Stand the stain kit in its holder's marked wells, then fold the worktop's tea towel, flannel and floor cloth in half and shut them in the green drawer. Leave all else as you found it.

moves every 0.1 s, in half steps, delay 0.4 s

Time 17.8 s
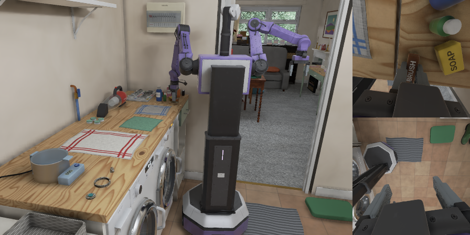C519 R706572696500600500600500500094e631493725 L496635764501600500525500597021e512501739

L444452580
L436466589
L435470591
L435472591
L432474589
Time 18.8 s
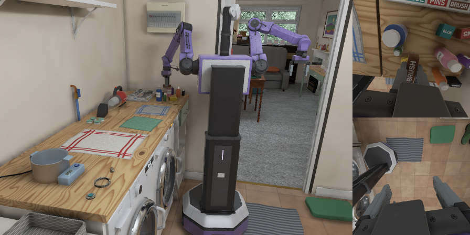C519 R707572696500600500600500500094e631493725 L477614791501600500525500597021e511503741

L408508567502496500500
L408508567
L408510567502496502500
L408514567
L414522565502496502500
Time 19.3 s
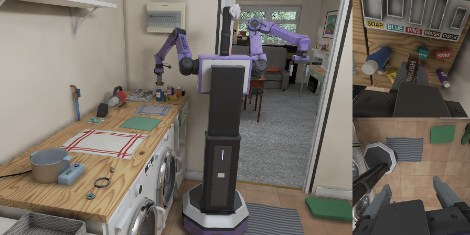C519 R706572696500600500600500500094e631493725 L459613807500600499523501597021e499515750

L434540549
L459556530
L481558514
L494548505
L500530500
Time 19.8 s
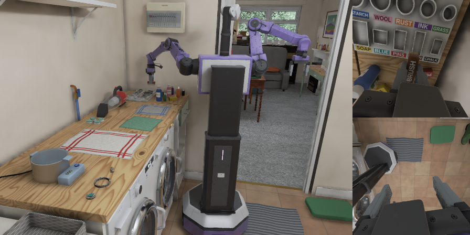C519 R706572696500600500600500500094e631493725 L439617822500600499521501598021e485536757

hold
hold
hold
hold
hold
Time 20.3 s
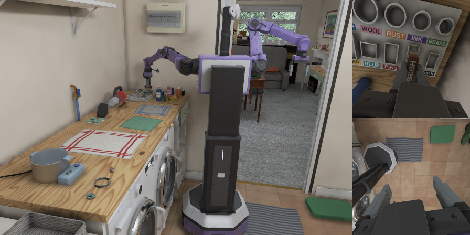C519 R706572696500600500600500500094e631493725 L437626823500600500520500598021e483544758

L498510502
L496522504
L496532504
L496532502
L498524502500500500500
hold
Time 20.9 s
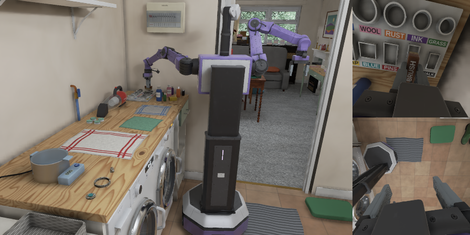C519 R707572696500600500600500500094e631493725 L437627824500600500520500598021e483546759

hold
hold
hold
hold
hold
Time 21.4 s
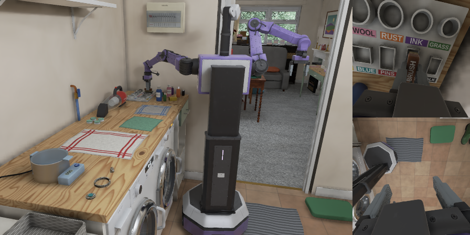C519 R706572696500600500600500500094e631493725 L436632824500600500520500598021e482550759

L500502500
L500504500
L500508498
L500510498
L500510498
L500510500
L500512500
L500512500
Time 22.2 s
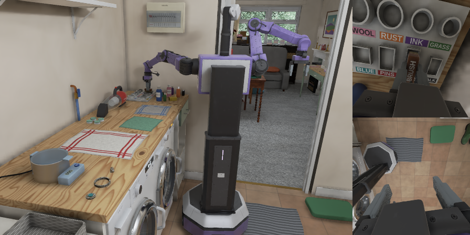C519 R706572696500600500600500500094e631493725 L436633824500600500520500598021e482551759

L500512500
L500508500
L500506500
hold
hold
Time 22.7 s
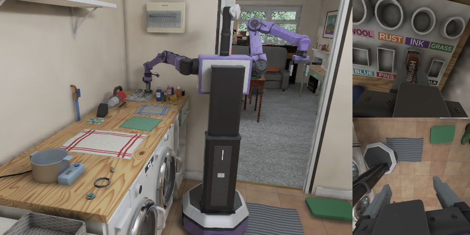C519 R706572696500600500600500500094e631493725 L436636824500600500520500598021e482553759

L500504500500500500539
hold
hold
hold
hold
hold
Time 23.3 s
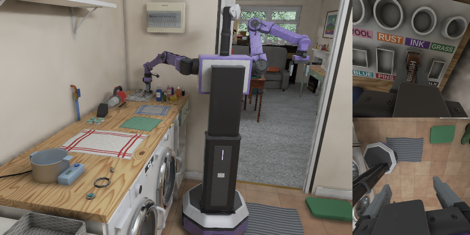C519 R707573696500600500600500500094e631493725 L436637824500600500520500598045e482554759

L500480500
L500460500
L500434500
L504418496
L519410486498496500500
L535412472498490500500e539394486
L558430458500482500500e559380482
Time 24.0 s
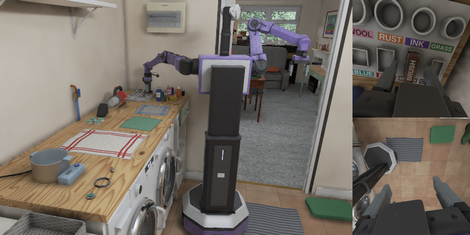C519 R706572696500600500600500500094e631493725 L436633824500600500520500598060e482549759

L575448442500476500500
L586466435500474500500
L590474431498472500500
L590480431498472500500
L590482431498472498500
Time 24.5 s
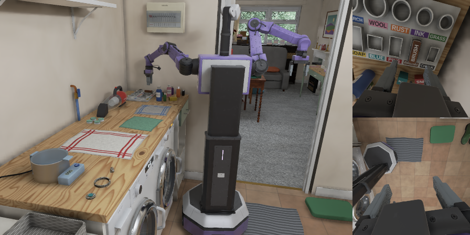C519 R706572696500600500600500500094e631493725 L442617820500600500514500599060e490528756

L590484433498472498500
L592488433498472498500
L594496432498474500500
L594506434500474500500
L594516436500474500500
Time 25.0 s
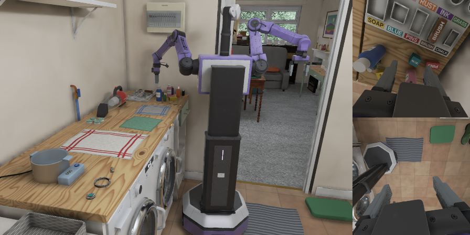C519 R706572696500600500600500500094e631493725 L461611806500600500495500600060e506510748

L592526439500476498500
L585542443498478498500
L574556451498480498500
L551568467
L528574483
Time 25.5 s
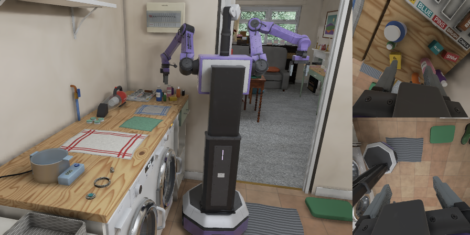C519 R707573696500600500600500500094e631493725 L480611792499600501476499597060e521502740

L509566493
L502552498
L500530500
L500514500
hold
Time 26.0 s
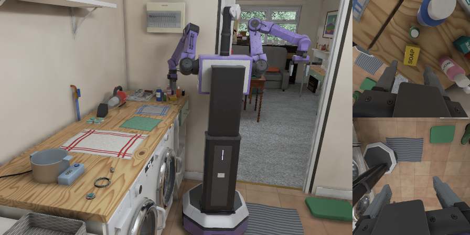C519 R707573696500600500600500500094e631493725 L492624784500600499466501594060e524505743

hold
hold
hold
L498522502
L498544504502498500500
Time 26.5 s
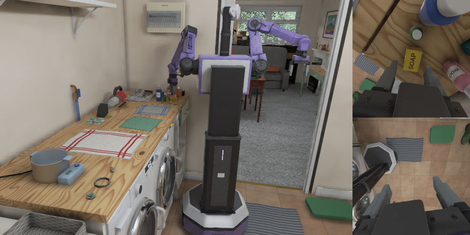C519 R707573696500600500600500500094e631493725 L492629784500600499466501594060e523506745

L498564504
L498566504
L498548502
hold
hold
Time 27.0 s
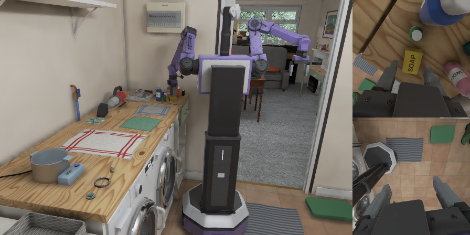C519 R707573696500600500600500500094e631493725 L492635784500600500465500594060e521510748

hold
hold
hold
L500500500500500500496
hold
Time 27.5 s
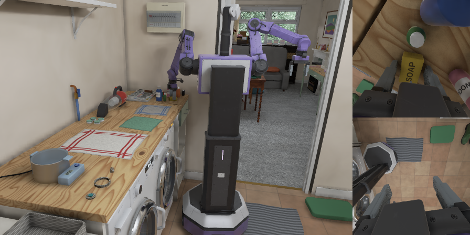C519 R707573696500600500600500500094e631493725 L492641785500600500465500594060e518513752

L500500498500500500496
hold
L500500500500500500496
hold
L500500500500500500496
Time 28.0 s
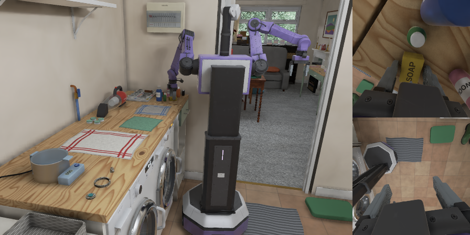C519 R706572696500600500600500500094e631493725 L492641785500600500465500594052e518513751

L500500500
L500500500500500500496
hold
L500500500500500500496
hold
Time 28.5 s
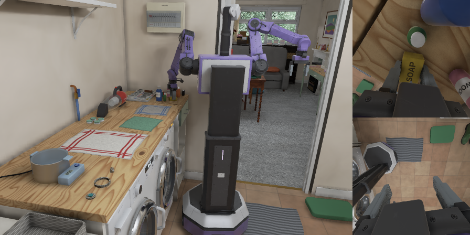C519 R706572696500600500600500500094e631493725 L492641785500600500465500594042e518513751

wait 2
L500480500
L500456500e526478479
L500428500e536462462
L498408500e537454452
L490394501
L478388502500502500500
L454396505498512500500
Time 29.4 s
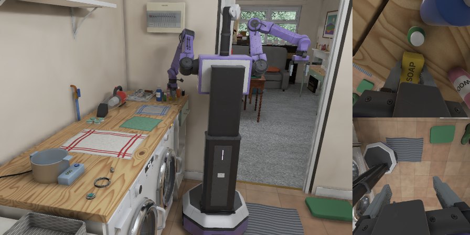C519 R706572696500600500600500500094e631493725 L492637785500600500465500594042e521510749

L430406507498522502500
L408424507498528502500
L394440506500530502500
L386458503500530500500
L381470498500532500500
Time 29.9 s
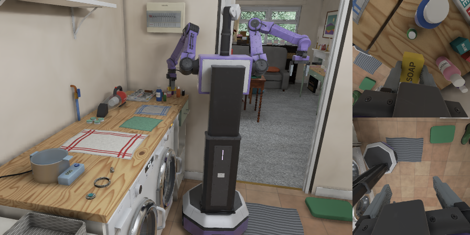C519 R707573696500600500600500500094e631493725 L486613785500600500470500595042e524501738

L379488492500530502500
L378502484500530502500
L379514480500528502500
L379522476500528502500
L381526476500528502500
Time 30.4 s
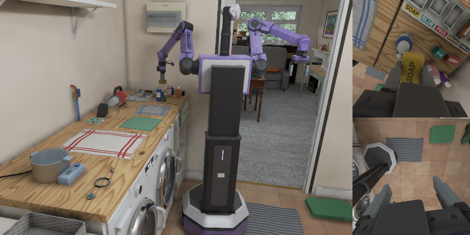C519 R706572696500600500600500500094e631493725 L463604786500600500492500600042e509500736

L385532477500528502500
L402554480500524500500
L422576484500518500500
L453588491
L478588496500504502500
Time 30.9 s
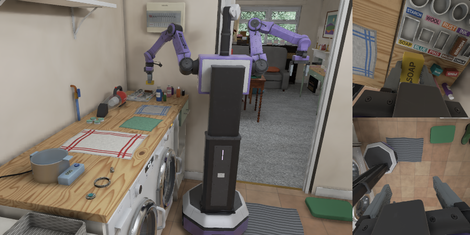C519 R706572696500600500600500500094e631493725 L440608782500600500511500599042e490505737

L494574501
L500556500
L502532500
hold
L502504500
